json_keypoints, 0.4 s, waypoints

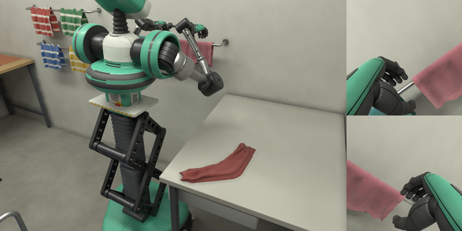R 514 -116 596, 51 -1 -86, 86 -1 51, 44, tips 15 18 124, 21 76 126, 4 77 125, -13 77 122, -28 79 109. L 509 110 599, 53 0 -85, -85 2 -53, 44, tips 15 -17 124, 21 -76 125, 4 -77 125, -12 -77 122, -27 -79 109. Base. Camera -841 -812 976, 72 48 -50, 53 -85 -4
{"right": {"points": [452.8, -114.8, 699.4, 486.5, -115.1, 579.9, 541.5, -116.0, 612.5], "thumb": [15.0, 17.5, 124.4], "index": [21.2, 76.3, 125.5], "middle": [4.0, 76.6, 125.4], "ring": [-12.7, 77.3, 121.8], "little": [-27.5, 79.3, 109.1]}, "left": {"points": [445.6, 110.3, 700.5, 482.2, 110.6, 581.8, 536.7, 109.6, 616.0], "thumb": [14.7, -17.3, 124.3], "index": [20.9, -76.3, 125.3], "middle": [4.0, -77.0, 125.1], "ring": [-12.4, -77.2, 121.8], "little": [-27.4, -79.0, 109.3]}, "base": [0.0, 0.0, 0.000]}

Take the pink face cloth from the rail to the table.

{"right": {"points": [571.3, -129.3, 703.1, 572.4, -129.9, 578.5, 636.8, -126.5, 597.1], "thumb": [15.0, 16.0, 124.4], "index": [21.2, 77.3, 125.5], "middle": [3.9, 78.1, 125.4], "ring": [-12.7, 78.3, 121.8], "little": [-27.5, 80.7, 109.1]}, "left": {"points": [517.2, 88.0, 694.5, 548.7, 90.3, 573.9, 606.8, 93.5, 608.0], "thumb": [14.7, -15.2, 124.3], "index": [20.9, -77.3, 125.3], "middle": [4.0, -78.0, 125.1], "ring": [-12.4, -78.2, 121.8], "little": [-27.4, -80.3, 109.3]}}
